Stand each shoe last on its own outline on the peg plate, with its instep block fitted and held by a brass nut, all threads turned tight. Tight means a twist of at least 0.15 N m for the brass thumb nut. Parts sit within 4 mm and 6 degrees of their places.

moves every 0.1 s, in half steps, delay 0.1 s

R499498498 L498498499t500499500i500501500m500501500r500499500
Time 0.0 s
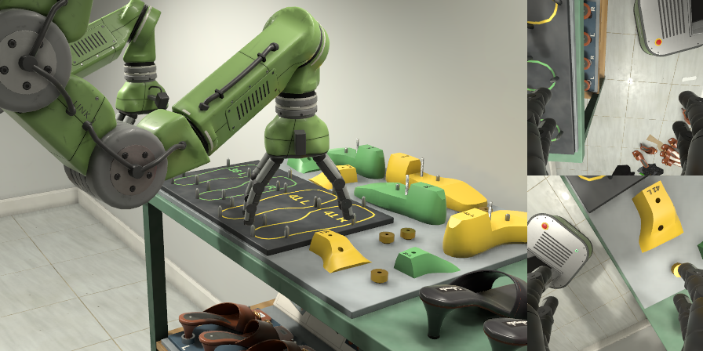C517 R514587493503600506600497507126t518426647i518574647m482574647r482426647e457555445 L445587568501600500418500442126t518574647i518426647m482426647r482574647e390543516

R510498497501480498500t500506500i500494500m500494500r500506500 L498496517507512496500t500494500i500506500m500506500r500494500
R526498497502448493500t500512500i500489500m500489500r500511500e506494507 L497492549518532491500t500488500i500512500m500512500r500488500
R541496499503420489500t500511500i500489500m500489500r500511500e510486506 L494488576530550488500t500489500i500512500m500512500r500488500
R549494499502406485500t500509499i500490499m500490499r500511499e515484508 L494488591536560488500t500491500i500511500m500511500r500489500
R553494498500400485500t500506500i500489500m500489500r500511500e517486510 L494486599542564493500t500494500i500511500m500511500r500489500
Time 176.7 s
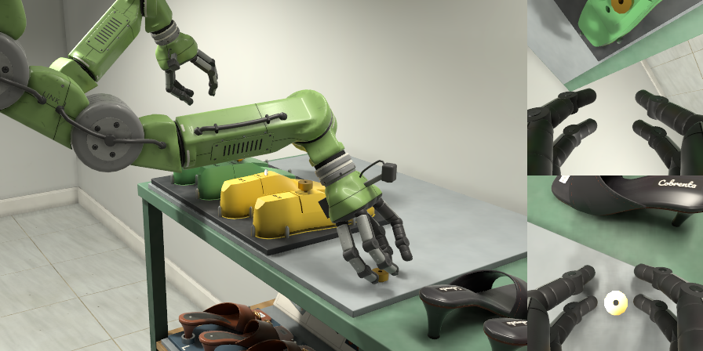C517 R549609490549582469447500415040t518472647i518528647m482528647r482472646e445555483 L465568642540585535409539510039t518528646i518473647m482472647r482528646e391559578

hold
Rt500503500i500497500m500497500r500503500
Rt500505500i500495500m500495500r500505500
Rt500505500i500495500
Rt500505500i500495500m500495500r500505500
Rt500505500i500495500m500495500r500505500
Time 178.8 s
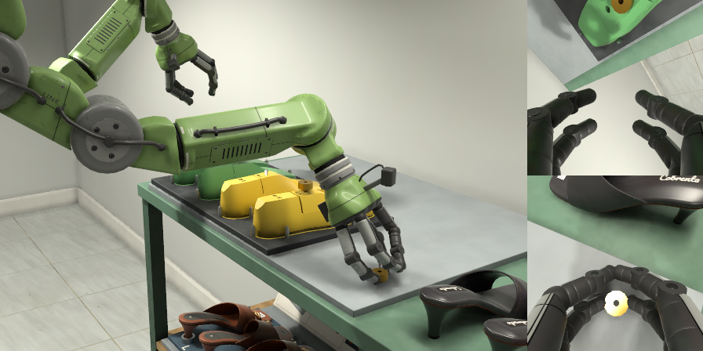C517 R549610490549582470447500415000t518495645i518505645m482519646r482483646e445555483 L465568642540585535409539510039t518528646i518473647m482472647r482528646e391559578

Rt500500499i500500499
Rm500495499
Rt500501500
Rt500507498i500490496m500487496r500513496
Rt500519489i500473483m500468484r500531484
Rt500523486i500467478m500462479r500537479
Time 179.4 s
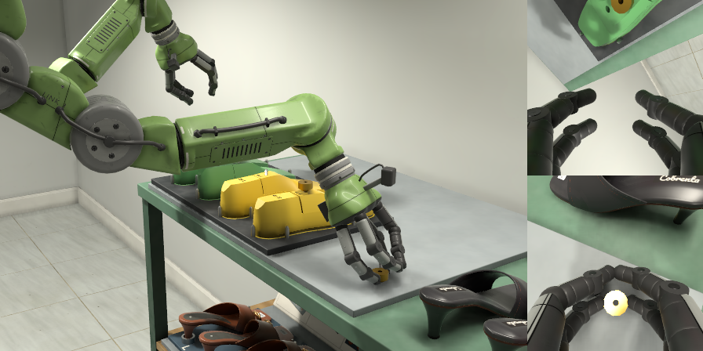C517 R549609490549582470447500415000t518494645i518506645m482519646r482482646e445555483 L465568642540585535409540510039t518528646i518473647m482472647r482528646e391559578

Rt500516491i500477486m500471486r500528487
Rt500508495i500486493m500481492r500519493
Rt500501499i500496498m500491497r500509498
Rt500497500i500502501m500496499r500504499
hold
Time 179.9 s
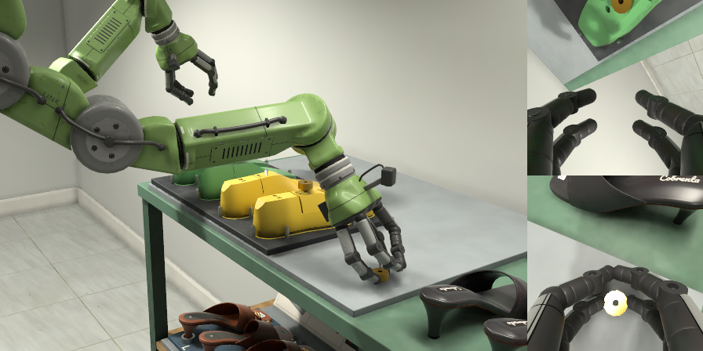C517 R549609490549582470447500415000t518493645i518505644m482518646r482482646e445555483 L465568642540585535409540510039t518528646i518473647m482472647r482528646e391559578

hold
Rt500506497i500493496m500487495r500513495
Rt500519489i500475483m500468484r500531484
Rt500529480i500462468m500454469r500545469
Rt500523485i500468476m500460476r500540476
Rt500516490i500477485m500468483r500532484
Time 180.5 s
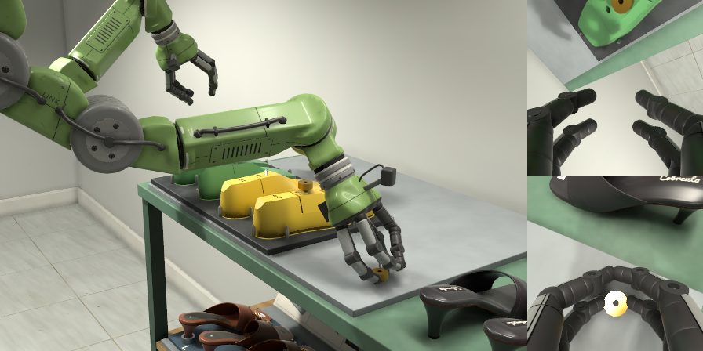C517 R549610490549582470447500415000t518495643i518504643m482517646r482483645e445555483 L465568642540585535409539510039t518528646i518473647m482472647r482528646e391559578

Rt500509495i500485492m500477490r500523491
Rt500502498i500495497m500486495r500513495
Rt500495501i500505502m500496499r500504499
Rr500504499
Rm500496499
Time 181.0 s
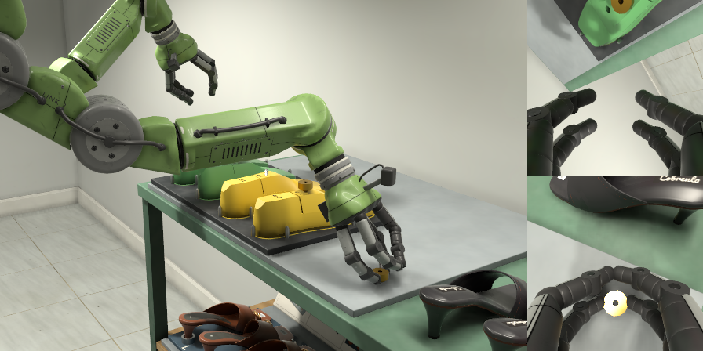C517 R549609490549582470447500415000t518492643i518505643m482518646r482482646e445555483 L465568642540585535409540510039t518528646i518473647m482472647r482528646e391559578

Rt500511495i500484492m500478491r500523491
Rt500525485i500467476m500461477r500539477
Rt500529480i500462468m500453467r500547467
Rt500522486i500470477m500459475r500540475
Rt500515491i500478486m500467483r500532483
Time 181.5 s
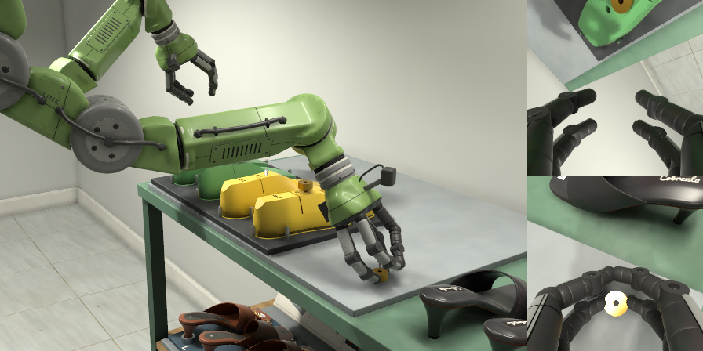C517 R549610490549582470447500415000t518494642i518504642m482518646r482484645e445555483 L465568642540585535409539510039t518528646i518473647m482472647r482528646e391559578

Rt500508495i500486492m500476489r500523489
Rt500501499i500496498m500485495r500514495
Rt500495502i500505503m500495499r500504499
Rt500495502i500507503m500496499r500504499
hold
Rt500511494i500485491m500478490r500523490
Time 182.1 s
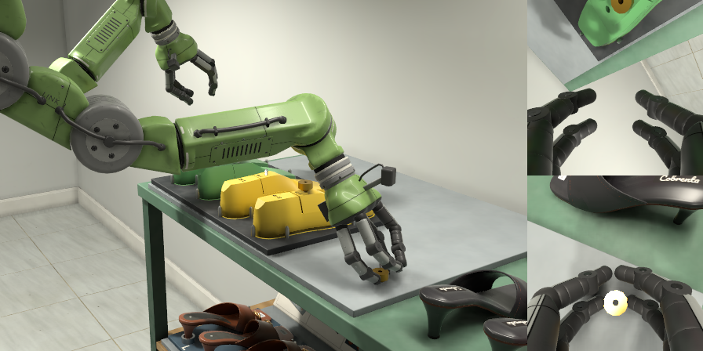C517 R549609490549582470447500415004t518489644i518509645m482519647r482482646e445555483 L465568642540585535409540510039t518528646i518473647m482472647r482528646e391559578

Rt500525485i500466476m500461477r500539477
Rt500530480i500460467m500453467r500547467
Rt500521487i500470479m500460476r500540476
Rt500514492i500478486m500467483r500532483
Rt500508496i500486493m500476490r500523490
R496496501t500501499i500495498m500485495r500514495
Rt500494502i500505503m500495499r500504499
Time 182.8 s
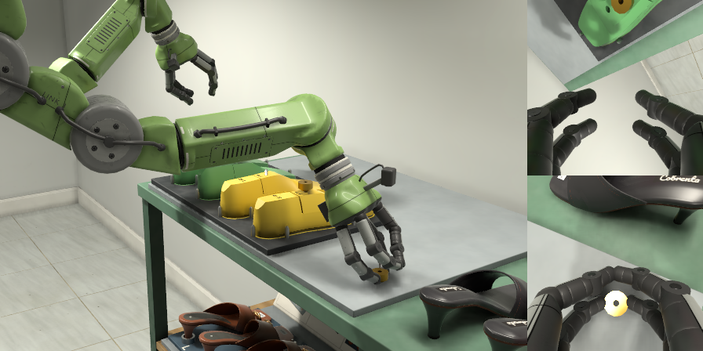C517 R549610490549582470447500415000t518494642i518505642m482518646r482483646e445555483 L465568642540585535409540510039t518528646i518473647m482472647r482528646e391559578

Rt500494502i500506503m500496499r500503499
Rr500504499
Rt500511495i500485492m500477491r500523491
Rt500526485i500466476m500461477r500539477
Rt500530480i500461467m500453467r500547467
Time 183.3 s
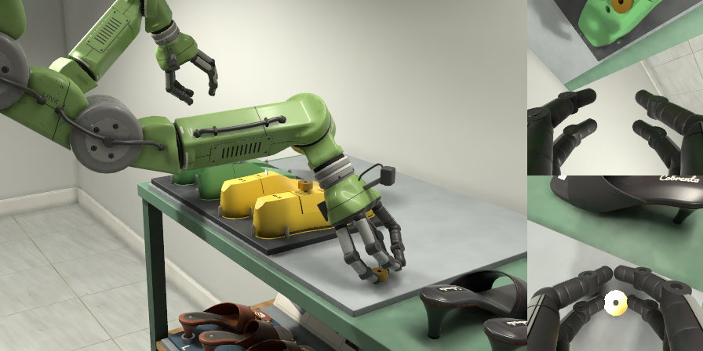C517 R548609490549582470447500415000t518493642i518504642m482518646r482483646e445555483 L465568642540585535409539510039t518528646i518473647m482472647r482528646e391559578

Rt500524485i500468475m500457472r500543472
Rt500517490i500475483m500464480r500535480
Rt500510494i500483490m500472487r500527487
Rt500504498i500492497m500481493r500518493
Rt500497501i500502501m500491497r500508497
Rt500494502i500507503m500496498r500503499
Rm500496499
Rt500505498i500494497m500485494r500515494
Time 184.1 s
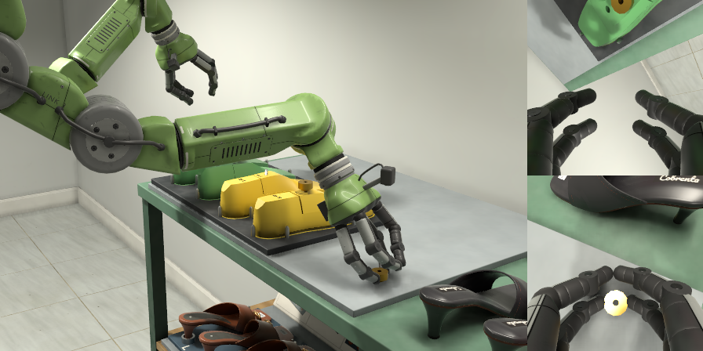C517 R549609490549582470447500415002t518490644i518508644m482519646r482482646e445555483 L465568642540585535409539510039t518528646i518473647m482472647r482528646e391559578

Rt500520489i500473483m500467483r500533483
Rt500531480i500460467m500453468r500546468
Rt500525484i500467474m500456471r500544471
R498484499t500518489i500474482m500463479r500536479
R498456501t500511494i500482490m500472487r500528487
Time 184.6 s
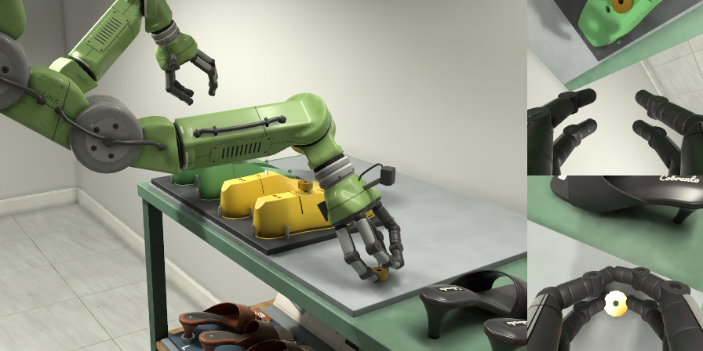C517 R548609490549582470447500415000t518495642i518504642m482517646r482483645e445555483 L465568642540585535409539510039t518528646i518473647m482472647r482528646e391559578

R491428511500496500500t500504497i500491496m500481492r500519492
R481412530500488500500t500497501i500501501m500490497r500509497
R468416550500480500500t500494502i500507503m500496499r500503499
R457430570500472500500t500495502i500507503m500496499r500504499e474478503 Le502502501
R450450582498466501500t500503499i500496499m500487496r500513496
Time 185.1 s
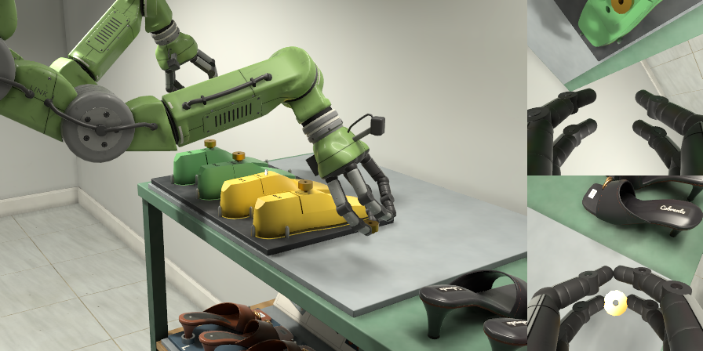C517 R544590499552582475457501410002t518490643i518508644m482519646r482482646e442551483 L465568641540585535409539510039t518528646i518473647m482472647r482528646e391559578

R446466590498462501500t500519490i500474484m500469484r500532484
R445480594501462502500t500530481i500460469m500455470r500545470
R445486594501460502500t500525484i500466473m500456471r500544471
R445488594501460502500t500518489i500474482m500463479r500536479
R444486596502460499500t500511493i500482489m500471486r500528486
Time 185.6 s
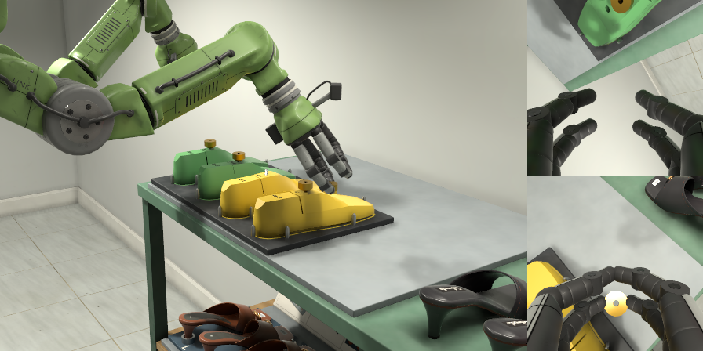C517 R531583524558582494490499400000t518495642i518504642m482518646r482484645e434549483 L465568642540585535409539510039t518528646i518473647m482472647r482528646e391559578

R444488596502460499500t500504497i500491495m500480492r500519492
R443490595501460502500t500497501i500501501m500490497r500509497
R443490595501460502500t500494502i500507503m500496499r500503499
R445488594502460501500r500504499
R445492594502460501500t500503499i500496499m500487496r500513496
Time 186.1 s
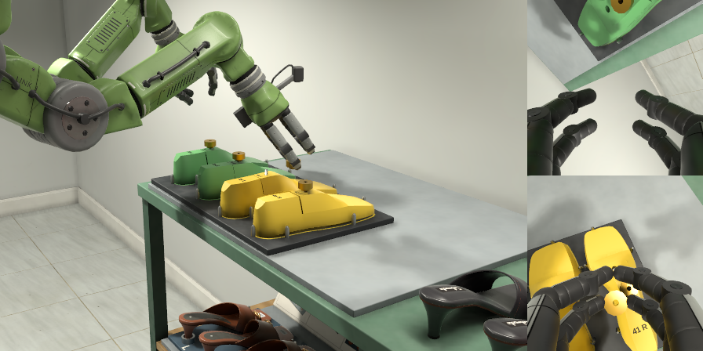C517 R516580550556582514526499403002t518490643i518508644m482519646r482482646e431549485 L465568642540585535409539510039t518528646i518473647m482472647r482528646e391559578

R445498594500460500500t500519490i500474484m500469484r500531484
R453510579500464500500t500530481i500460468m500455469r500545469
R467524555502474501500t500525484i500466473m500456471r500544471
R481526530502486501500t500518489i500474482m500464479r500536479
R491514511t500511494i500482490m500472487r500528487
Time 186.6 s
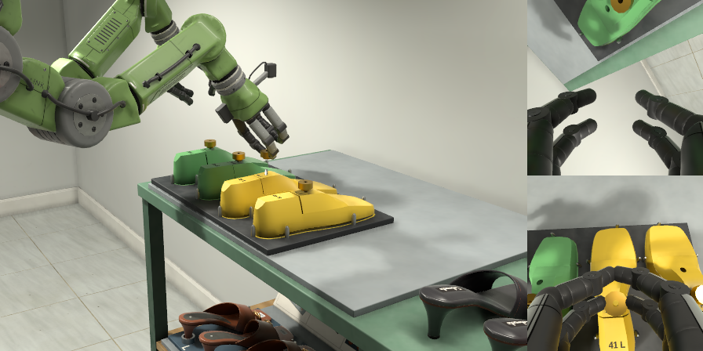C517 R505583571549582530552499415000t518495642i518504642m482517646r482483645e431549490 L465568642540585535409540510039t518528646i518473647m482472647r482528646e391559578

Rt500504498i500491496m500481493r500519493
Rt500497501i500501501m500490497r500510497
Rt500494502i500507503m500496499r500504499
R499500498t500495502m500496499r500504499
Rt500504498i500494497m500485495r500515495
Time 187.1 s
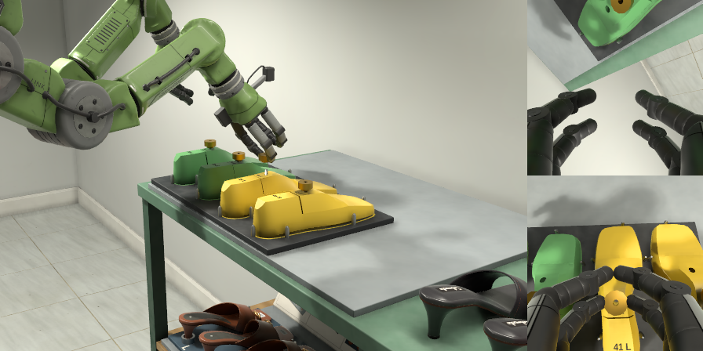C517 R505584572549582531553500415002t518490643i518508644m482519646r482482646e431550490 L465568642540585535409540510039t518528646i518473647m482472647r482528646e391559578

Rt500520490i500472483m500467483r500533483
Rt500531480i500459467m500453468r500546468
Rt500524484i500467474m500457471r500543471
Rt500517489i500475482m500464480r500535480
Rt500510494i500483490m500472487r500527487
Rt500503498i500492496m500482493r500518493
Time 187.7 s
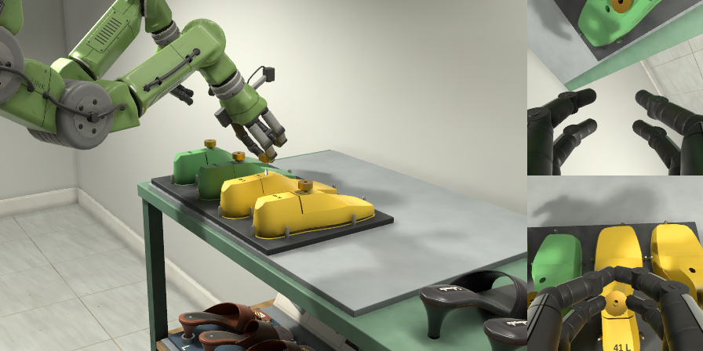C517 R505584572549582531553500415000t518494642i518504642m482518646r482483646e431550490 L465568642540585535409540510039t518528646i518473647m482472647r482528646e391559578

Rt500497501i500502501m500491497r500508497
Rt500494502i500507503m500496499r500503499
Rr500504499
Rt500502499i500497499m500489496r500511496
Rt500518491i500475485m500470485r500530485
Rt500530482i500461470m500456471r500545471
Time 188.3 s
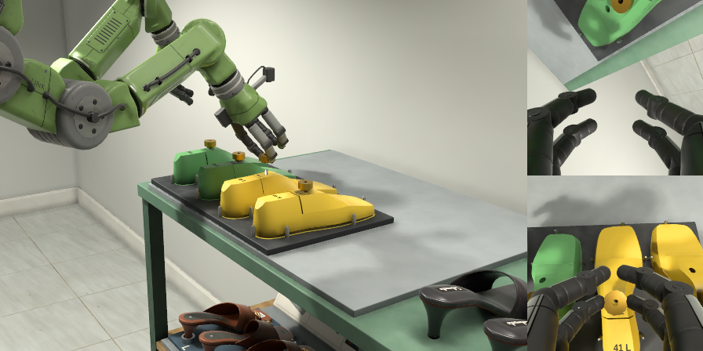C517 R505584572549582531553500415004t518489644i518509645m482519647r482482646e431550490 L465568642540585535409540510039t518528646i518473647m482472647r482528646e391559578

Rm500456470r500545470
Rt500518489i500473481m500463479r500537479
Rt500511493i500481488m500471486r500529486
Rt500505497i500490495m500480492r500520492
Rt500498500i500499500m500489497r500510497
Rt500494502i500507503m500496499r500503499
Rt500494502r500504499
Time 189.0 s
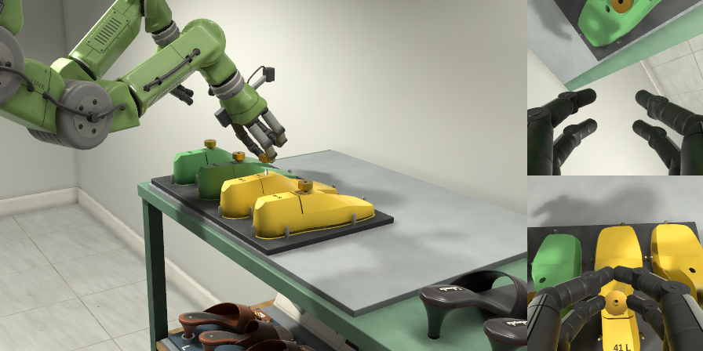C517 R505584572549582531553500415000t518492642i518505643m482518647r482482646e431550490 L465568642540585535409540510039t518528646i518473647m482472647r482528646e391559578

Ri500505502
Rt500513494i500482490m500475489r500525489
Rt500527484i500464474m500459475r500541475
Rt500530480i500461468m500453467r500547467
Rt500523485i500468476m500457472r500543472
